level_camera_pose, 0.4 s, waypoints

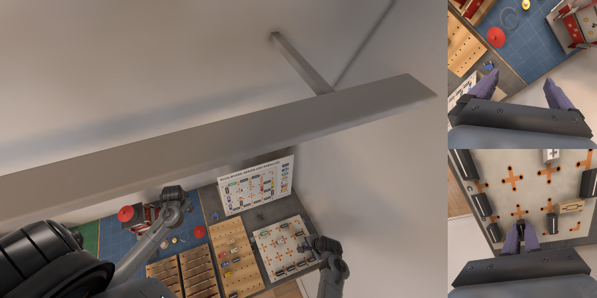R 424 973 -23, 0 100 0, -30 0 95, 15. L -194 832 152, 0 100 0, -84 0 54, 94. Base. Camera 1020, 0 87 49, 100 0 0
R606743244500600500470500595015 L452708288500600500416500554094 B500500500

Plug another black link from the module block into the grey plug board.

R606746244500600500470500595000
